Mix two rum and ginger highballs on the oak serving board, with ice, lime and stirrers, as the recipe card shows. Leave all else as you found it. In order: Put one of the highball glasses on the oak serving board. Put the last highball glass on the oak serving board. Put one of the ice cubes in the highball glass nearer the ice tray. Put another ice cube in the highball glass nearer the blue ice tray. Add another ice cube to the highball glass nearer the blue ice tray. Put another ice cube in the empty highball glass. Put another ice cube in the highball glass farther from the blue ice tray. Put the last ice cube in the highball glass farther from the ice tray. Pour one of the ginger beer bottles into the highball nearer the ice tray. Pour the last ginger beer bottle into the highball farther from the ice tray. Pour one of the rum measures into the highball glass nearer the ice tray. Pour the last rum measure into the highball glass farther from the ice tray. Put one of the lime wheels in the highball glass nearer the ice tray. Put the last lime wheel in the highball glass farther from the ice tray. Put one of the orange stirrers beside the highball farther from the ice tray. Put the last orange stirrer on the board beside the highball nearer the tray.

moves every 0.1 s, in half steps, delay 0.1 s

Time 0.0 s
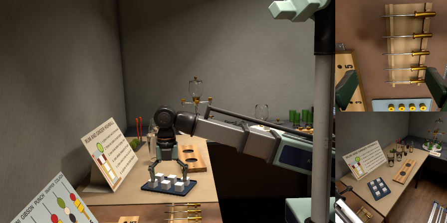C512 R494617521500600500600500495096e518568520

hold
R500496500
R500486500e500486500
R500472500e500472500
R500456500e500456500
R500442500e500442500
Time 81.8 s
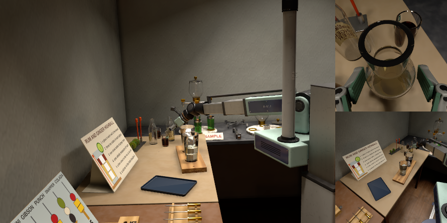C512 R495639775430564530539500592058e552599740

hold
hold
hold
hold
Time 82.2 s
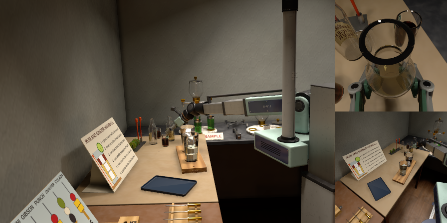C512 R495639775429564530539500592049e552599740

R500500500
hold
hold
R501480498
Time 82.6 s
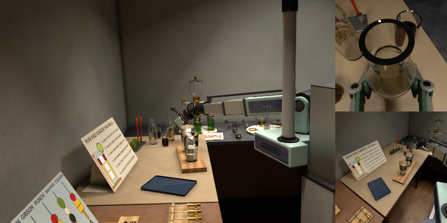C512 R495639775429564530539500592049e552599740

R506458493
R525436470501498496500
R545428446503496488500
R558436429508490479500
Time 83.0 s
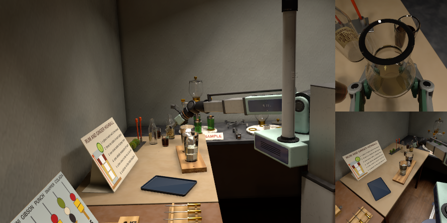C512 R497633773430565530538499592049e554591737

R563450427513486468500
R563464427515482463500
R563472427516480459500
R563474427517480457500
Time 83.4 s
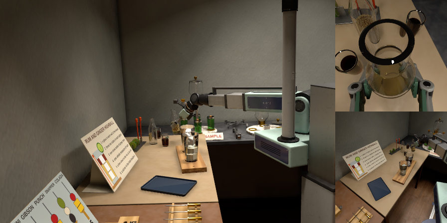C512 R507624760441575529528485595049e559580726

R563478427519480458500
R563480427519480458500
R564482425517480457500
R562482424517480457500
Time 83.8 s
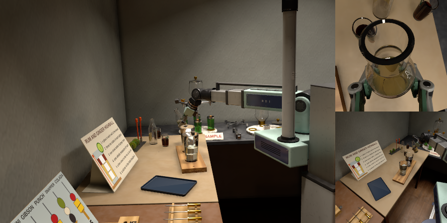C512 R516621749455584531514472595049e561573713

R562484424517480457500
R562486424517482457500
R562488422517480457500
R562488422519480458500
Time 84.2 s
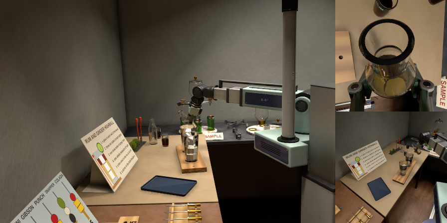C512 R526619737472589535496462592049e562569700

R562490422516480459500
R560492422516482459500
R556494423516482461500
R546496430513486468500
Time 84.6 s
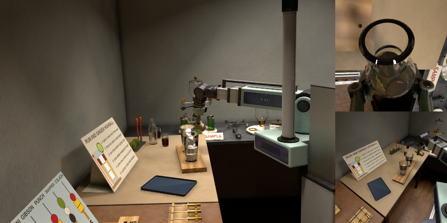C512 R537618723491590543474456586049e564568686

R533500439509490478500
R518502459
R509500478
hold
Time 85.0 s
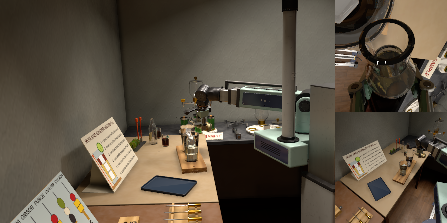C512 R541618715497589546466456583049e565569678

hold
hold
hold
hold
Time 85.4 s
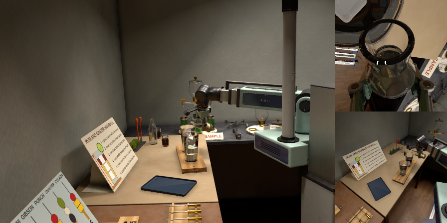C512 R541618715497589546466456583049e565569677

hold
R502496501506500493500
R504492501511500484500
R505486504520500475500
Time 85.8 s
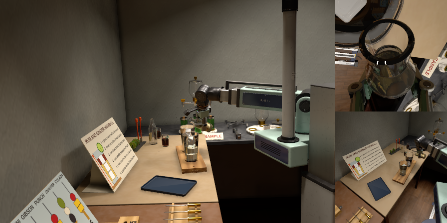C512 R541618715499588547466456583049e564569677

R505480504524500469500
R505478504524500467500
R504478501524500469500
R502480501520500475500
